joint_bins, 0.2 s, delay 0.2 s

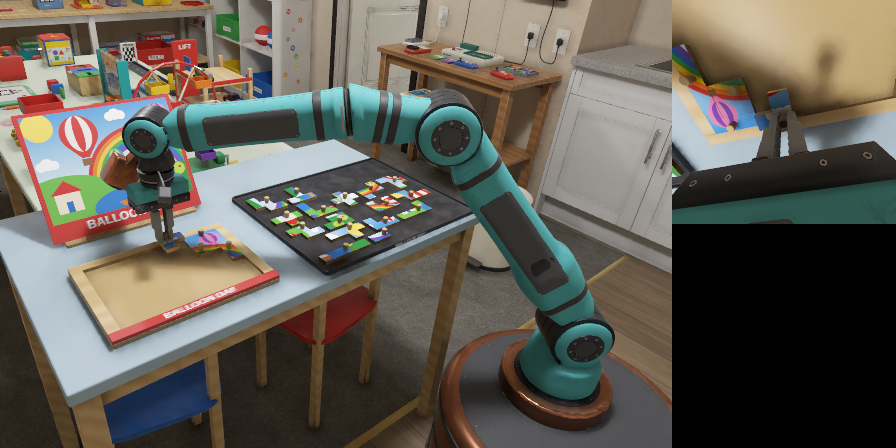R joints -73 34 65 0 81 50, 335 883 835, 0 0 -100, -38 92 0, 11. Camera -649 838 1422, 82 -28 -50, -29 -96 6

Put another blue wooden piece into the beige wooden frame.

128 128 128 128 128 128 0
